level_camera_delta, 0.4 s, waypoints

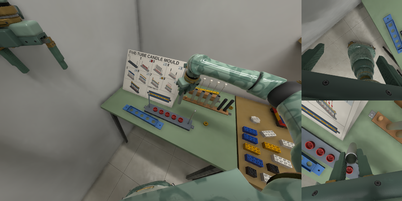R 190 416 439, -5 98 20, 94 -2 33, 22. L -362 176 313, -1 100 0, 98 1 21, 110. Base. Camera 1377, 0 74 67, 100 0 0

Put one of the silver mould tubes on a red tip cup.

R408502463500502500491 L500500500 B500500500
